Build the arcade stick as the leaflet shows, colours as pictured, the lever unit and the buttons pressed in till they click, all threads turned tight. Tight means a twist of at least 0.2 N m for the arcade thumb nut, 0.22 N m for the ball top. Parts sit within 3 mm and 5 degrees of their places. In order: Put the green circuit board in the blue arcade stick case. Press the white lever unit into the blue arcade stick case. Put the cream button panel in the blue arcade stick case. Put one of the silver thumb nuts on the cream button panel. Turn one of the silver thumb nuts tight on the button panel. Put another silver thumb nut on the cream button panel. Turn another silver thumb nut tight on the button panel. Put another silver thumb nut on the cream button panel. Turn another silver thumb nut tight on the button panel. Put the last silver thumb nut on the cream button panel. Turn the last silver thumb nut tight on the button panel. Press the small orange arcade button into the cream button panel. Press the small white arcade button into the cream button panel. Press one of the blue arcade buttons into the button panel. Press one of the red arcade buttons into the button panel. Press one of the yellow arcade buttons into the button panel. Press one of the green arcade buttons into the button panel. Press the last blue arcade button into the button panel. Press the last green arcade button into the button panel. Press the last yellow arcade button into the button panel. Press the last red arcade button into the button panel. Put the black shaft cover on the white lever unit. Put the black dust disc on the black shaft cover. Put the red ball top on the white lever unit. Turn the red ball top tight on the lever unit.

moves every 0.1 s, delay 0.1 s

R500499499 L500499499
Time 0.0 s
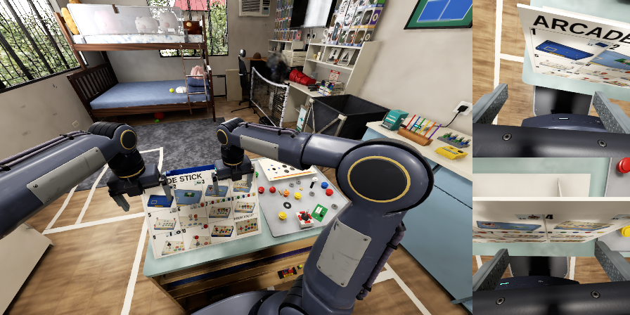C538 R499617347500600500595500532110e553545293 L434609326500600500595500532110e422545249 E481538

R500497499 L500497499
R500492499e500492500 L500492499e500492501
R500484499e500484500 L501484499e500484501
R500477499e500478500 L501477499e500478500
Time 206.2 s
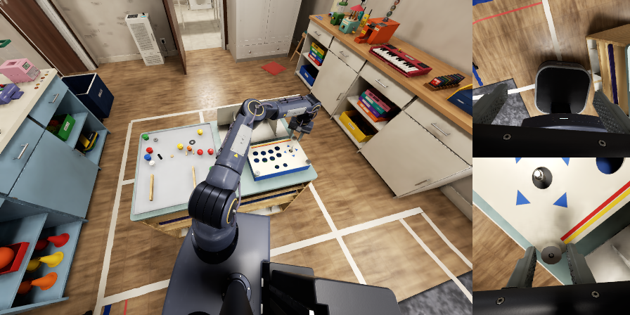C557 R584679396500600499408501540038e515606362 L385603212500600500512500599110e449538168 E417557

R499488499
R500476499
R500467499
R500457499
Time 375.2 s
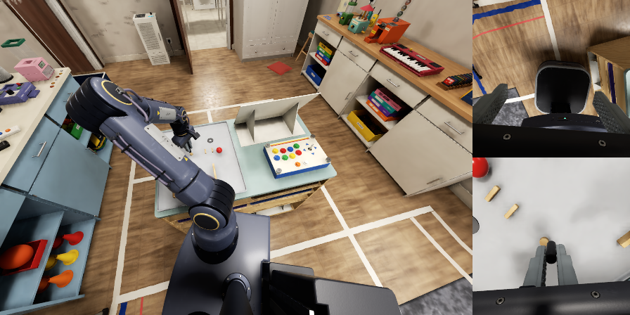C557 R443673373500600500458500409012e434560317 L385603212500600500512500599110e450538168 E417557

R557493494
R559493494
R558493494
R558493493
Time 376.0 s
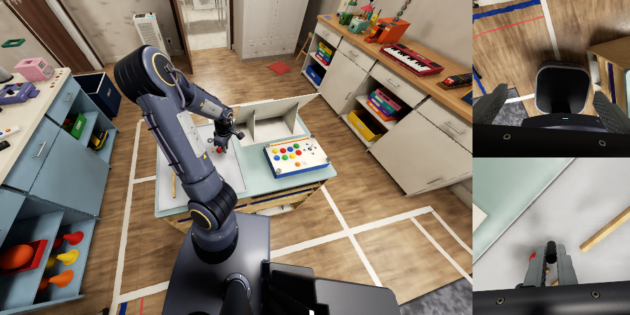C557 R491668368500600500458500409012e460550327 L385603212500600500512500599110e449538168 E417557

R558493499
R559493500
R559493501
R559494503
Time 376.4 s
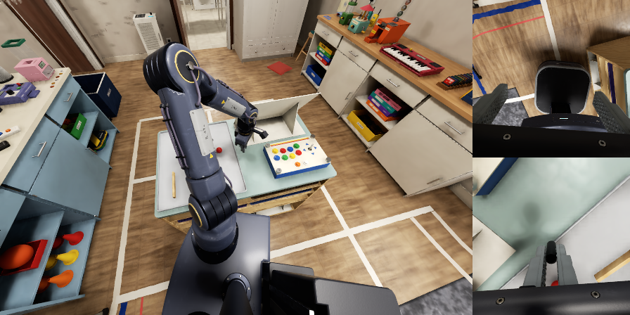C557 R514665368500600500458500409012e469552335 L385603212500600500512500599110e449538168 E417557

R557494504
R557494505
R558494506
R558494507
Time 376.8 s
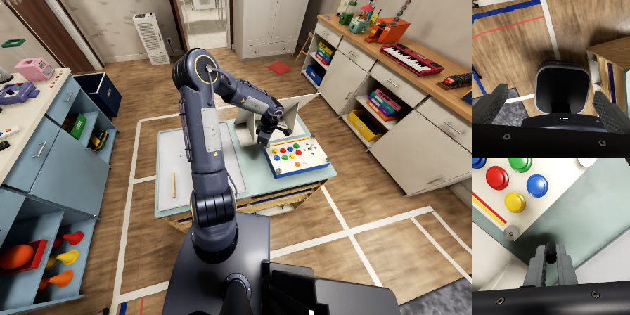C557 R538663369500600500458500409012e479559345 L385603212500600500512500599110e449538168 E417557

R557494507
R557494508e536528518
R557494508e538529515
R557494507e542529510
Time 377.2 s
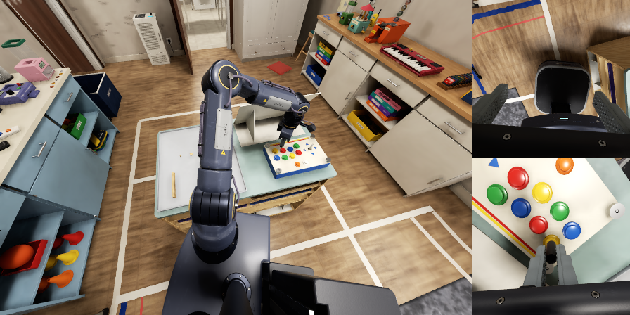C557 R562661373500600500458499409012e493570353 L385603212500600500512500599110e449538168 E417557

R558494507
R557494507
R554494507
R549495507
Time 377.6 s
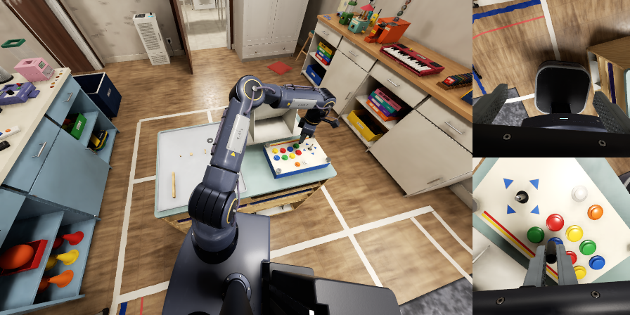C557 R585659376500600499458499409012e512582356 L385603212500600500512500599110e449538168 E417557

R535497505
R523497503
R510498502
hold
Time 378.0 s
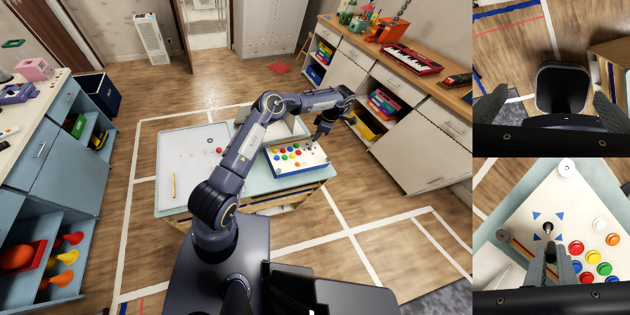C557 R601657379500600500458500409012e528591352 L385603212500600500512500599110e449538168 E417557

R500499500
hold
R500500499
R501504499
R501509499
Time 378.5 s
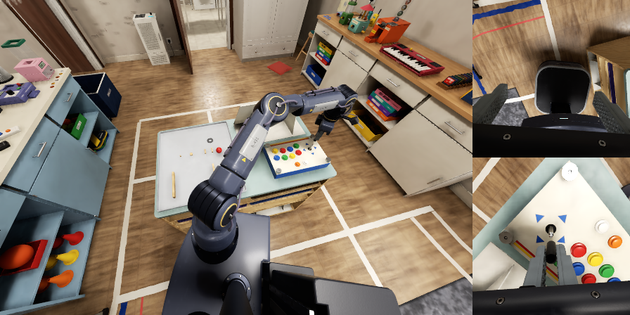C557 R602657379500600500458500409012e529592351 L385603212500600500512500599110e449538168 E417557

R501512499
R500511499
R500509500
R500509500
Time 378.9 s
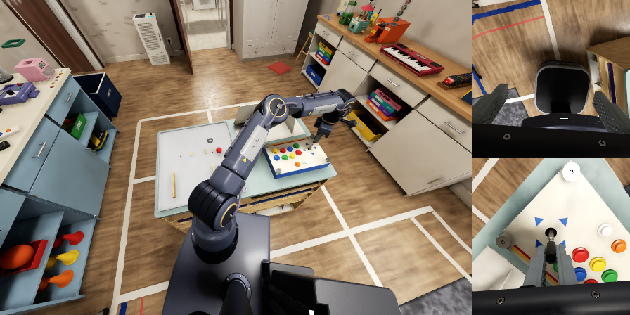C557 R602662379500600500458500409012e529594352 L385603212500600500512500599110e449538168 E417557

R500508500
R499507499
hold
R500501499
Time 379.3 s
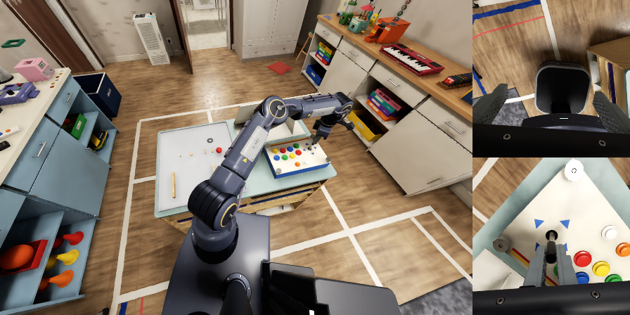C557 R602665379500600500458500409012e530595352 L385603212500600500512500599110e449538168 E417557

hold
R500499499
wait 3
R499499499
hold
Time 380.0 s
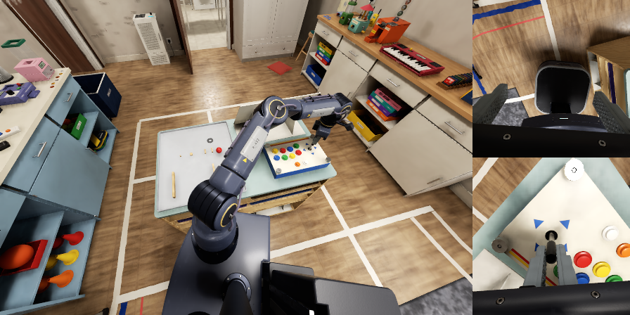C557 R602666379500600500458500409012e530596352 L385603212500600500512500599110e449538168 E417557

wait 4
R500500499
R500502499
R500504499
R500505499
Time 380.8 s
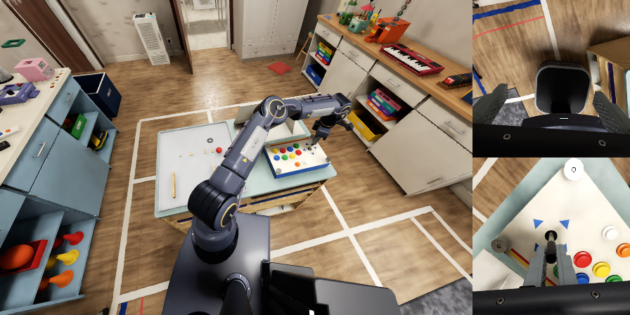C557 R602666379500600500458500409012e529596352 L385603212500600500512500599110e449538168 E417557

R500505499
R500505499
R500504499
R500504499
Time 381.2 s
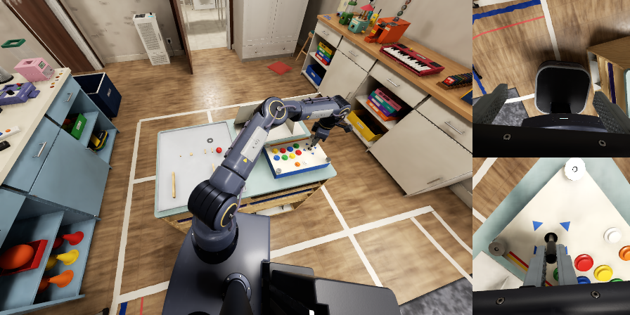C557 R602669379500600500458500409012e530597353 L385603212500600500512500599110e449538168 E417557

R500505499
R499505499
R499505499
R500504499
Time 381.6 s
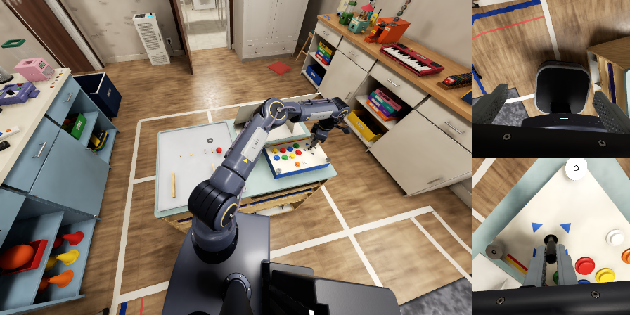C557 R602671379500600500458500409012e530598353 L385603212500600500512500599110e449538168 E417557

R500505499
R500504499
R500504499
R500504499
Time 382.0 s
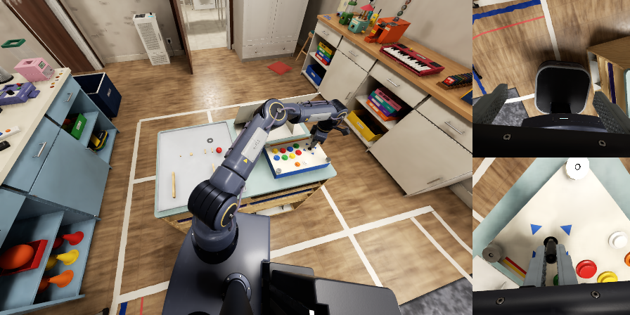C557 R602673379500600500458500409012e530599353 L385603212500600500512500599110e449538168 E417557

R500505499
R500505500
R500505500
R500505499
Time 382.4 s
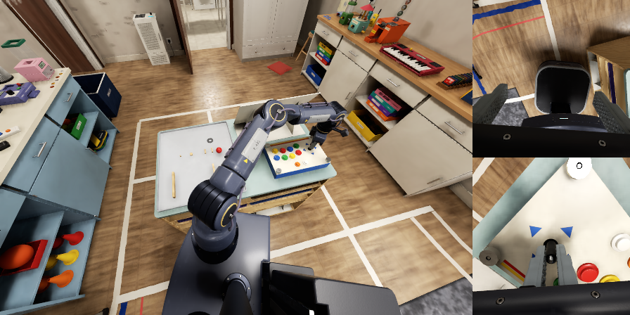C557 R602675379500600500458500409012e530600353 L385603212500600500512500599110e449538168 E417557

R499503499
R499501499
R499499499
hold
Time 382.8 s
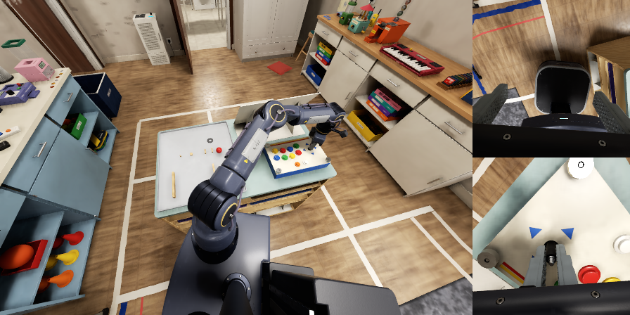C557 R602677379500600500458500409012e530601353 L385603212500600500512500599110e449538168 E417557

hold
R500499499
hold
hold
R500499499500500500512
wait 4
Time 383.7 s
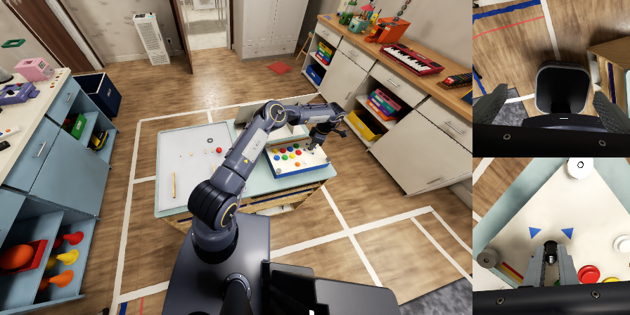C557 R602677379500600500458500409022e530601353 L385603212500600500512500599110e449538168 E417557

hold
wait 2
R499492500
R499484499
R497473498
